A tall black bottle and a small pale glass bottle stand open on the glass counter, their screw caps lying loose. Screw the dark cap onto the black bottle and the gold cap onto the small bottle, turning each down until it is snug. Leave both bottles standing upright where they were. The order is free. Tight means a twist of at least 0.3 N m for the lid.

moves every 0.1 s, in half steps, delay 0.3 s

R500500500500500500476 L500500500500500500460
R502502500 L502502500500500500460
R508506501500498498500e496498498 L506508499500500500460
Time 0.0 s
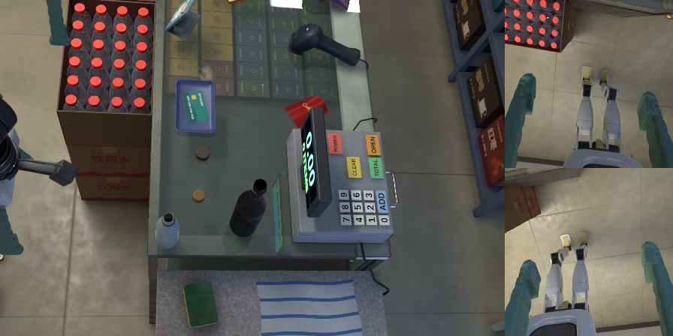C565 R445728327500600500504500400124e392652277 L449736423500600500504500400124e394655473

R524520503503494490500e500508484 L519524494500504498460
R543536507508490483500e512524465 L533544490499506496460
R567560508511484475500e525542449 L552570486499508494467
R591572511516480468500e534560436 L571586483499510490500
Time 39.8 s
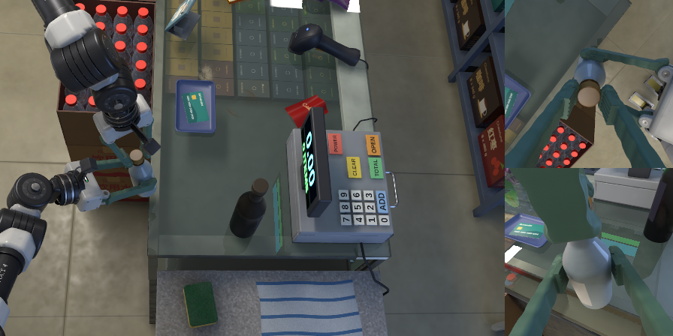C565 R489816381583538541549486414046e429753275 L484797381514599494408511463026e428703441

L498502500515584496500e499502494
L498502502515584496500e499500496
L498500502514584498500e499502494
L498500502514584498500
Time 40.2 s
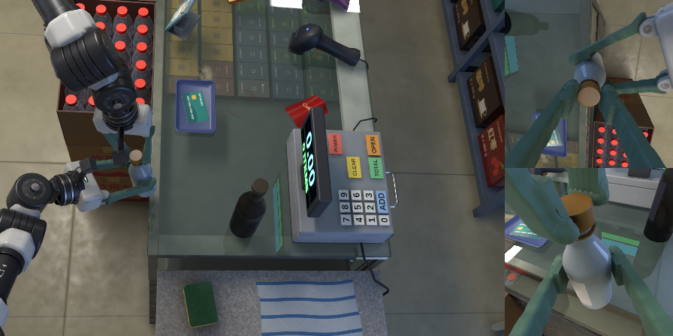C565 R489816381583538541549487414046e429753275 L484797381515599494404516525026e428703442

L498500502514584498500e499500492
L498500502515586496500e499500496
L498502502515586496500e499500494
L500500504517584496500e497502490
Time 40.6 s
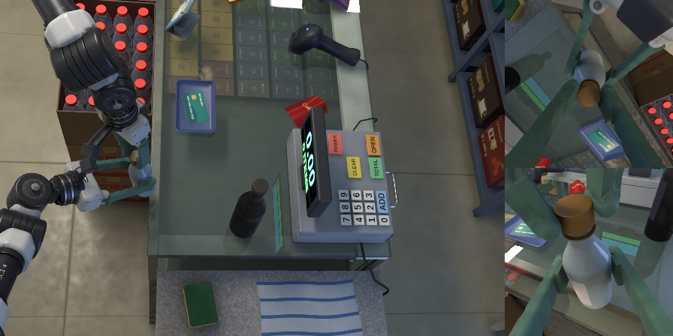C565 R489816381583538541549487414046e429753275 L484797381515599493438515577026e428703442

L498502504517584496500
L500500504515584496500e501500492
R500500498498500500500 L500500504515584496500e501504494
L500500504515584496500e501504492
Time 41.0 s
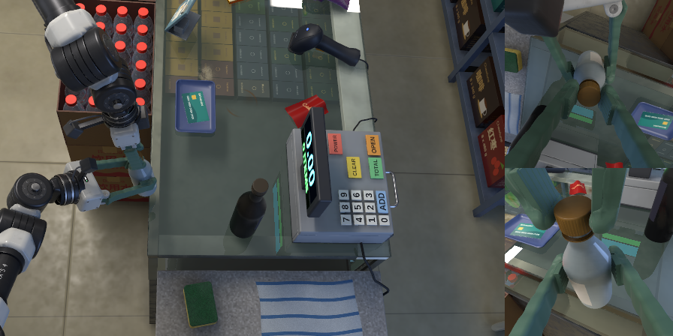C565 R489816381583538541549487414046e429753276 L484797381515599493496508600026e428703442

L500500504515584494500
L500500504515584494500e499498496
L500498504515584494500e500502496
L501500504515584494500e500502496
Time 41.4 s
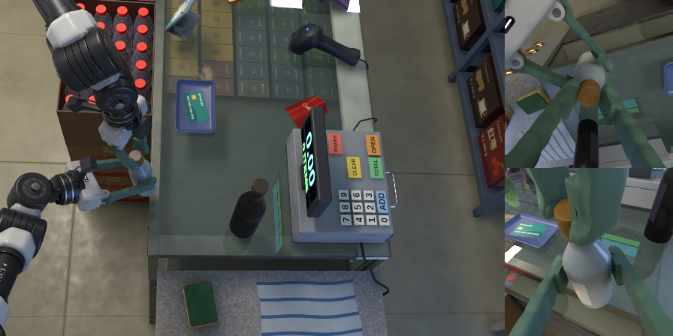C565 R489816381583538541549486414046e429753276 L484797381514599493555499584026e428703441

L501500504515584494500e501502494
L501498504515584494500
L501498504513584494500e498496500
L500500504513582494500e502504502
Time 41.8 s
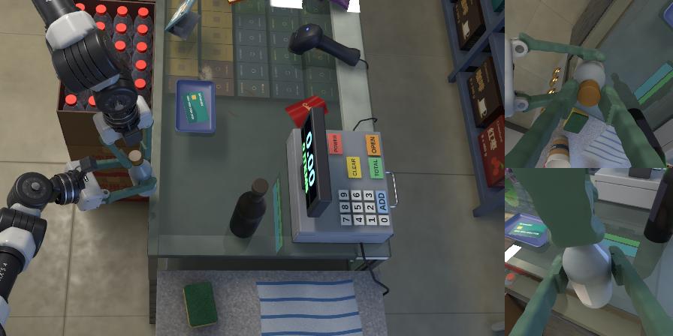C565 R489816381583538541549485414046e429753276 L484797381514599493593490535026e428704441

R498500498 L501500504513574494500
L502500502511566495500e500500498
L502498502508548497500
L500500500504526497500
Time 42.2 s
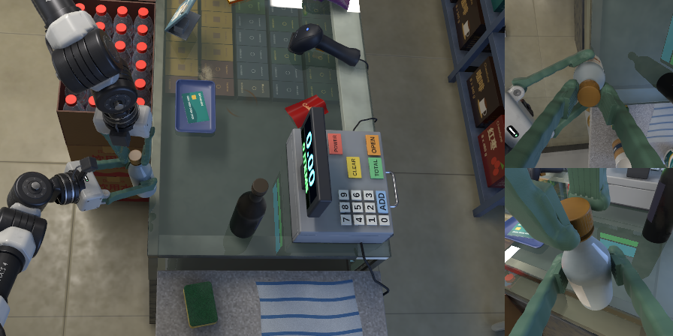C565 R490816381583538540548485413045e429753276 L483797381514599494596485477026e428704441

R498498500500498500490
R496498501500498500490
R496500501500498500490
hold
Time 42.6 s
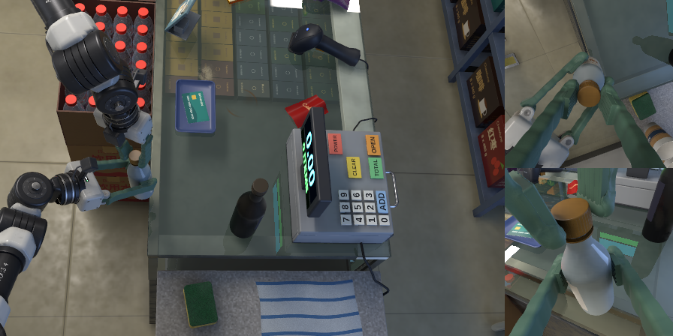C565 R490816381583538540548485414043e429753276 L483797381514599494589485456026e428704441

hold
hold
L502498502500508498500
L502498502502516496500
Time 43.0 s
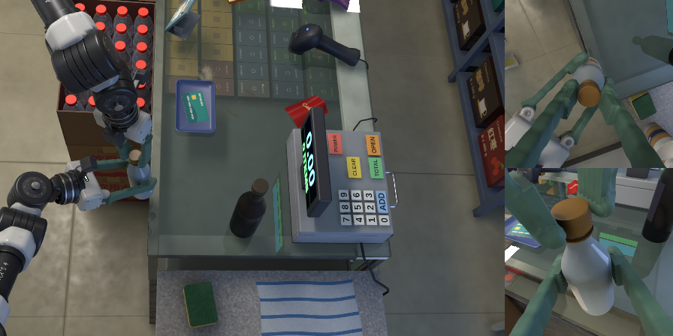C565 R490816381583538540548485413043e429753276 L483797381514599494589485456026e428704441

L502500502503524494500
L502500500503526494500
L504498500503528494500
L504498502503528494500
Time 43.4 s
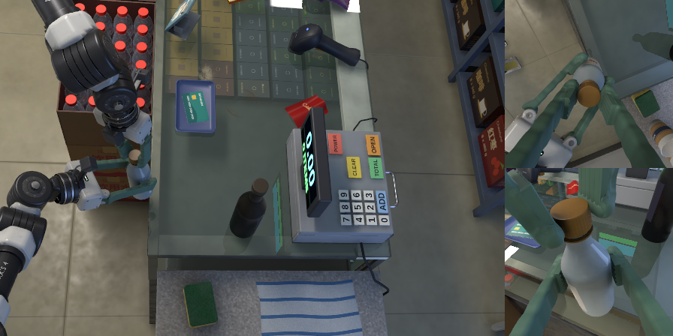C565 R490816381584538539547485413043e429753276 L483797381514599494584485448026e428703441

L502498502502520496500
R496498501 L502498502502512496500
L502498500500508498500
hold
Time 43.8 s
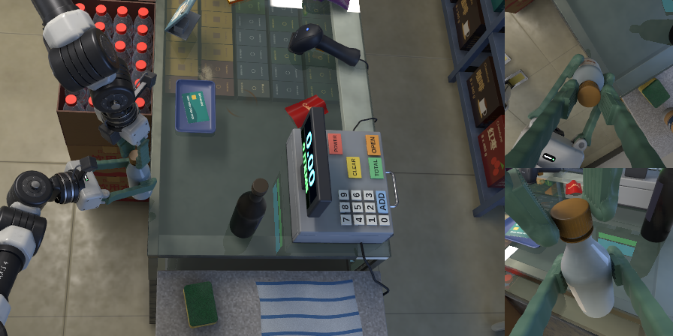C565 R490816381584538539547485413043e429753276 L483797381515599493575484436026e428702442

hold
L500500500500504498524
hold
hold
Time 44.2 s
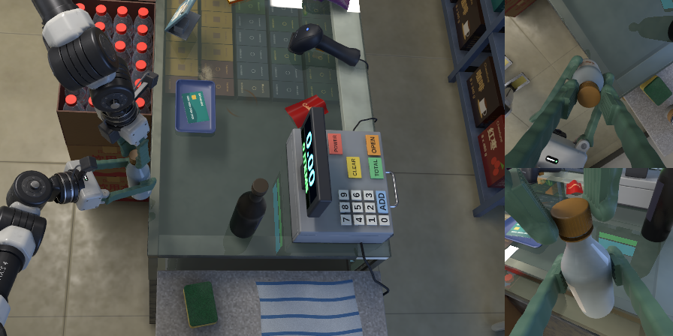C565 R490816381584538539547485413043e429753276 L484797381515599493574484434026e428702442

hold
hold
hold
L500498500
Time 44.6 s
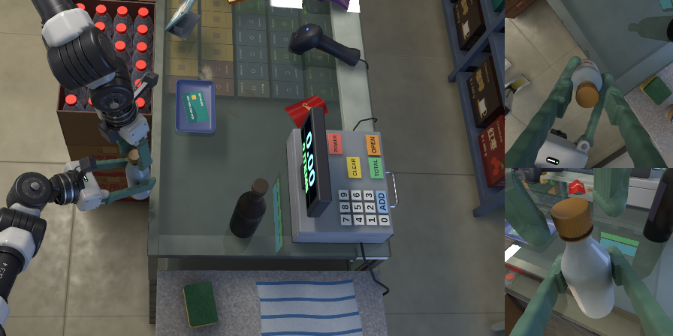C565 R489816381583538541549485414043e429753276 L484797381516598493573483433050e428701443

L500486502
L498472504
L493454507
R502500496502498502500 L488444513
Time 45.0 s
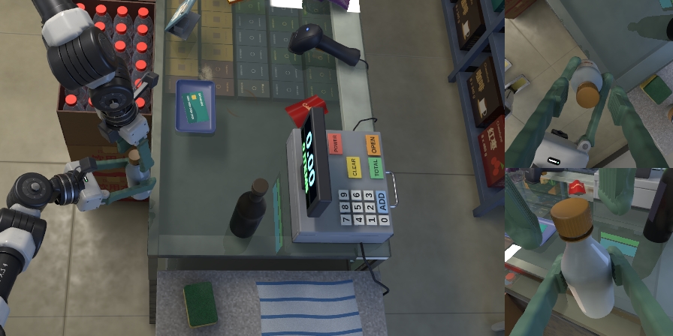C565 R489816381583538541549485414043e429753276 L484796381516598493572483433050e428701443

R513502479504494502500 L477452523e485450526
R525504459505488505500 L466468530
R542504435509482505500e475470428 L460482533
R555508418511476507500e470466422 L460490533
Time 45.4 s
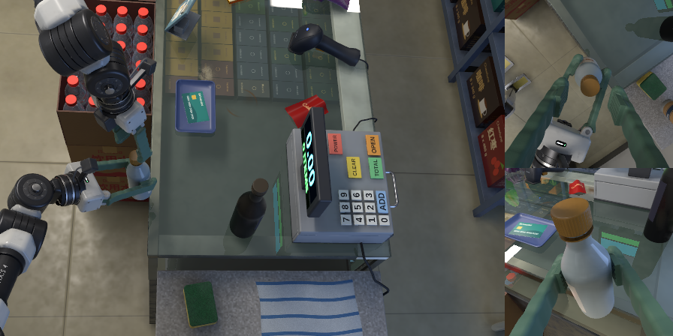C565 R491816379582538542550487415043e428752273 L481786384516598493572483433050e425693447

R560512411511474509500e467470429 L468492530
R555512416511476509500e470480446 L475494521
R536514438507484507500e482494469 L486498512
R519520464504492502500e493506489 L493502505
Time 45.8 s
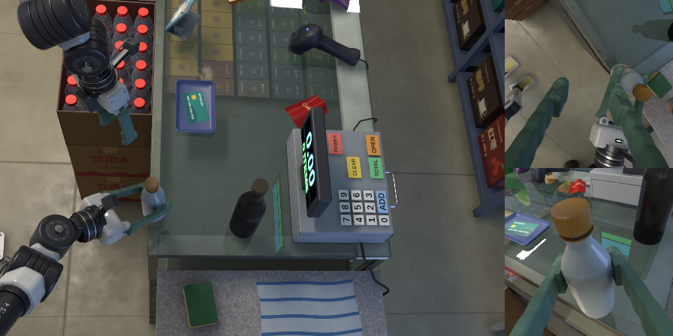C565 R501818364572538557563496423043e422747258 L473783391517598493572483433050e423688458

R508520487
R502520496
R500518502500500500500
R500514500
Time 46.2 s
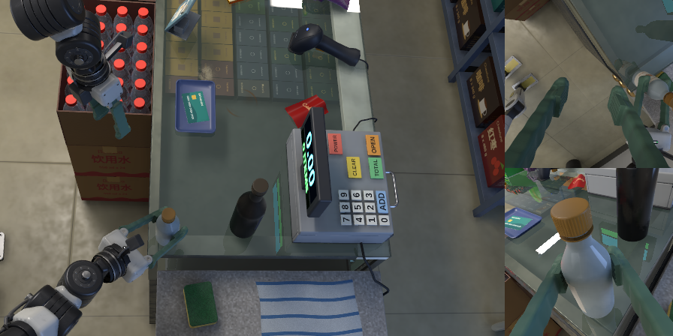C565 R507822355566538565570500428043e420747255 L471783393516598493572483433050e423688460

R500506500
hold
hold
R500504500500500500535
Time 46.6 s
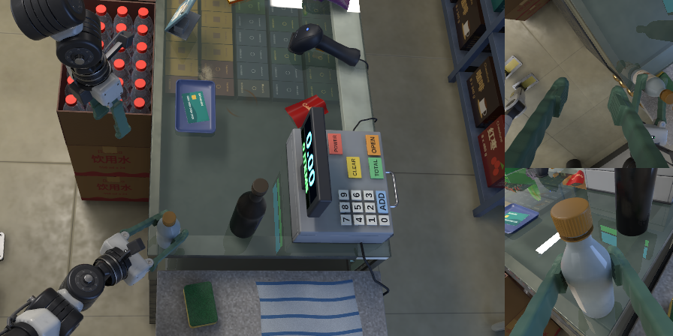C565 R507825355566538565570501428043e420749256 L471783393516598493572483433050e423688460

hold
hold
hold
R500500500
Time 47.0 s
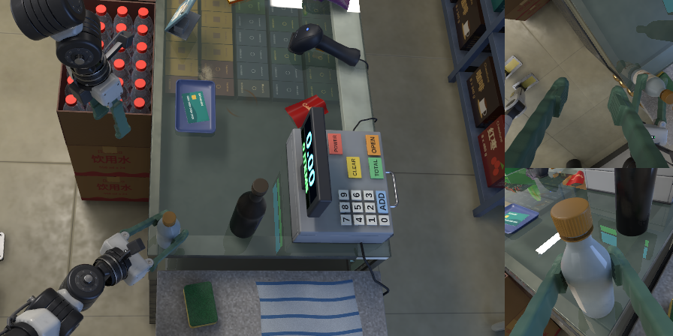C565 R507825355566538565570501428043e420749256 L471783393516598493572483433050e423688460

hold
hold
hold
R495498495
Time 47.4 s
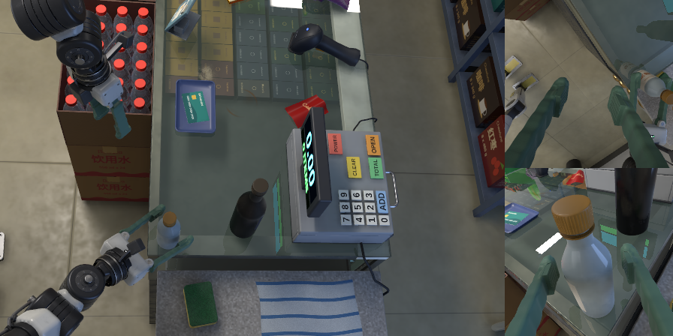C565 R507826355566538565570500428078e420750256 L471783393516598493572483433050e423688460

R487492488
R469480470
R448466449e461466441
R432456433e440468420
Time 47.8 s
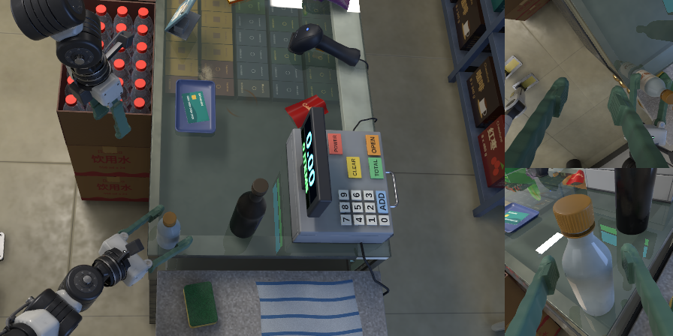C565 R505825354566538565570500428078e419749254 L471783393516598493572483433050e423688460

R426450428e420476411
R430458433
R443460442
R461476461
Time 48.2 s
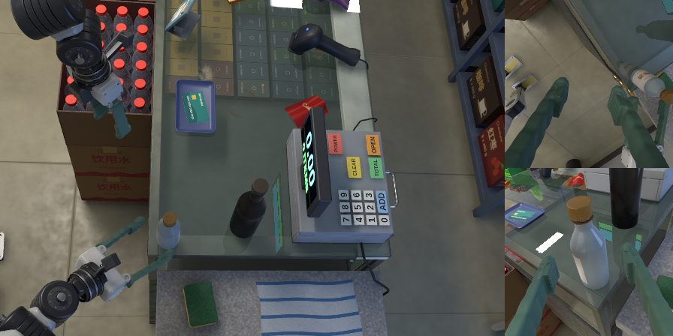C565 R492817341567538564569500428078e407743239 L471783393516598493572483433050e423688460

R482488482
hold
hold
hold
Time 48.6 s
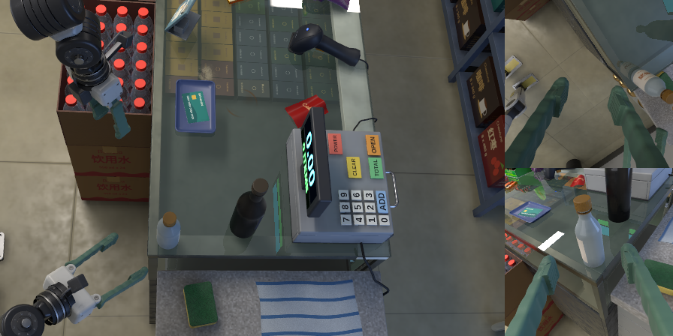C565 R483811332567538564569500428078e396740229 L471783393516598493572483433050e423688460

R500500500
hold
hold
hold
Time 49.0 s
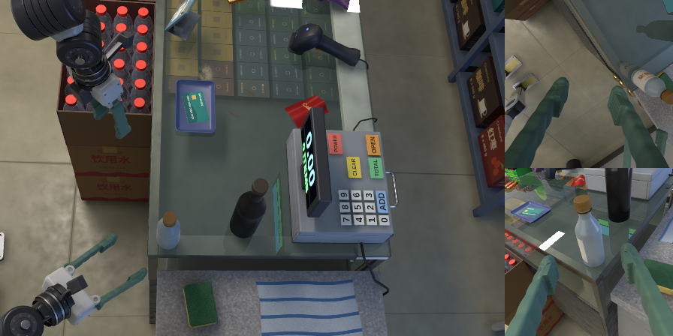C565 R484811332566538565570500428078e396740229 L471783393516598493572483433050e423688460

R500500500
hold
hold
hold
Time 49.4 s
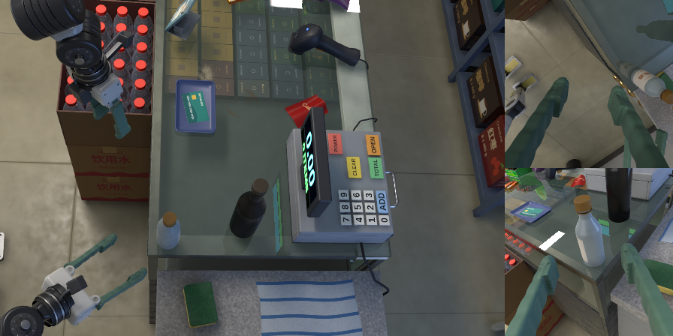C565 R483811333566538565570500428078e396740229 L471783393516598493572483433050e423688460

hold
hold
hold
hold
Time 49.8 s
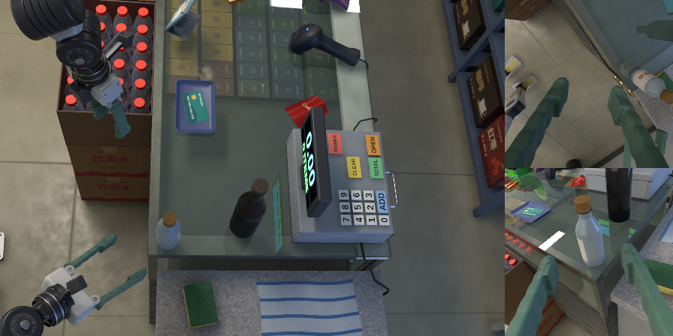C565 R483811333566538565570500428078e396740229 L471783393516598493572483433050e423688460

done
